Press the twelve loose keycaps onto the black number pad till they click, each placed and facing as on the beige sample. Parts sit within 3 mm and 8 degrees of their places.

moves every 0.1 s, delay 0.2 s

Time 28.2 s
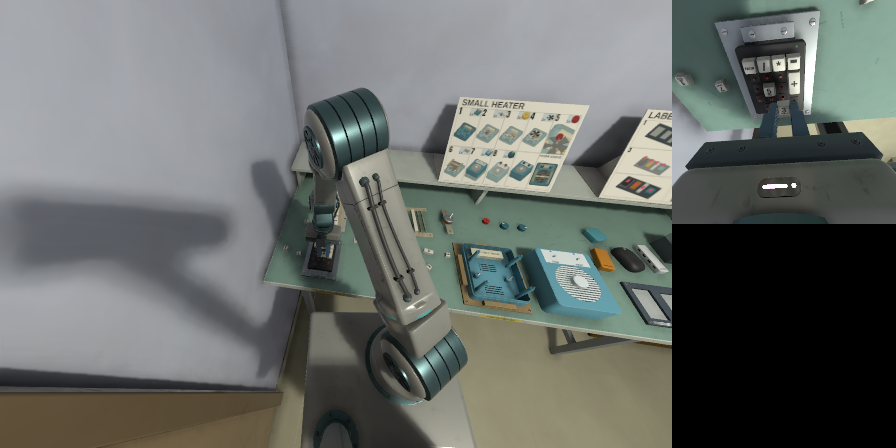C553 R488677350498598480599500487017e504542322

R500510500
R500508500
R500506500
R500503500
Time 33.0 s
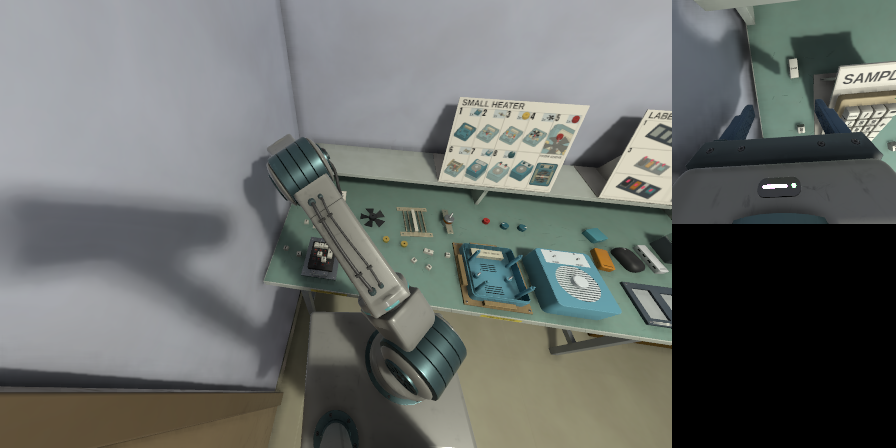C553 R462669419504596526599500487087e485567332

R501507507
hold
hold
R501500500
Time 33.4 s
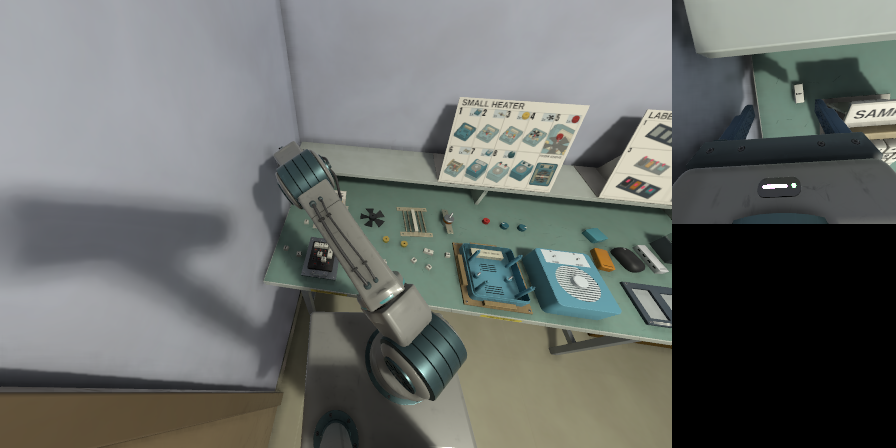C553 R461674428504596529599500487087e485576338

hold
hold
hold
R501505502500499500500
R502512503500498500496
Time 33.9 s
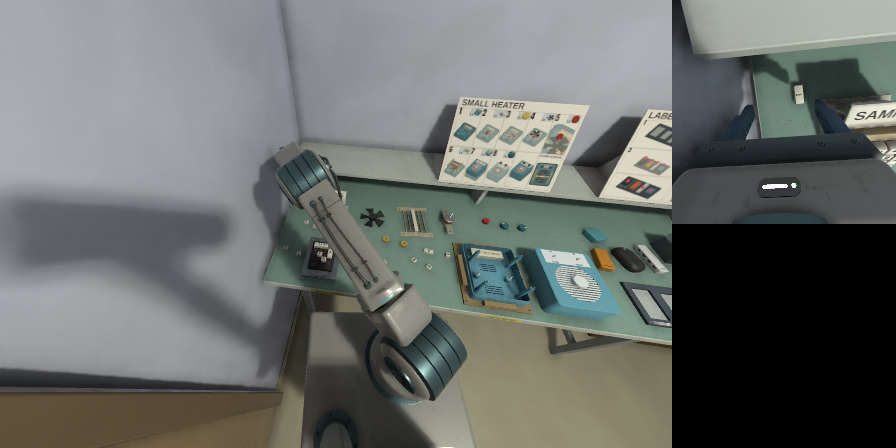C553 R462674428504596529599500487087e485576338

R503521506500497500500
R503526507500496500500
R503525507500497500497
R502520506
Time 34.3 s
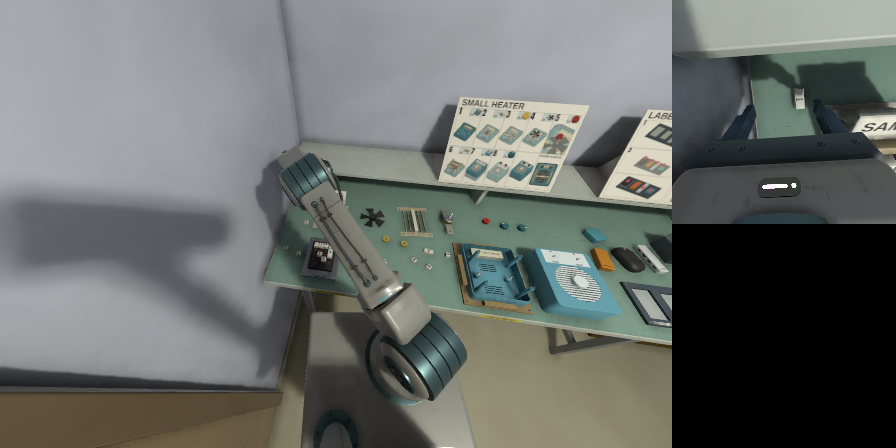C553 R462681430503596529600500490083e486580340

R501514504
R501509503
R500505501
R500503500
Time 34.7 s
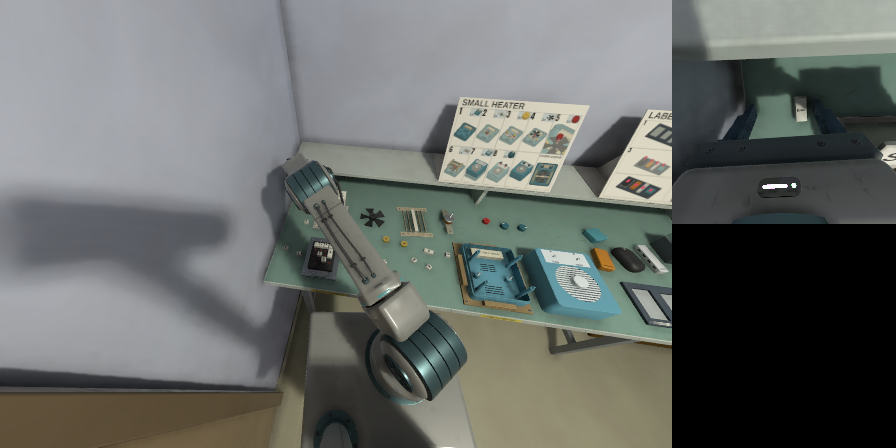C553 R463689432503596529600500492080e487587344

R500502500
R500502500
hold
hold
hold
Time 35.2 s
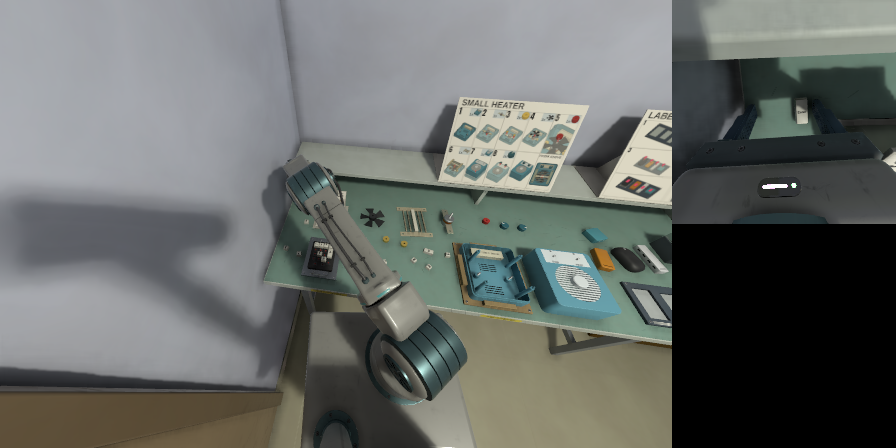C553 R463690433502596529600500492081e487588344

R501500500
R501499500
R501499500500500500460
R500499500500500500460
R500499500500500500460
R500499500500500500463
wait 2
